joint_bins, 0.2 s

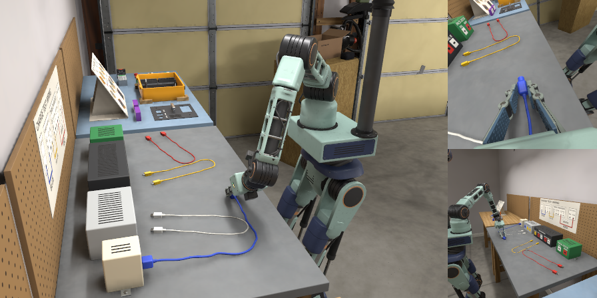R joints -48 56 -3 98 -36 69 -23, 396 141 889, 6 -78 -63, -100 -8 1, 23. Torso joints 416. Base. Camera 765 1316 1590, -25 -88 -40, -96 27 0

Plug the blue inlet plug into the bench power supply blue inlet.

124 111 128 138 118 129 119 0 128 128 128 128
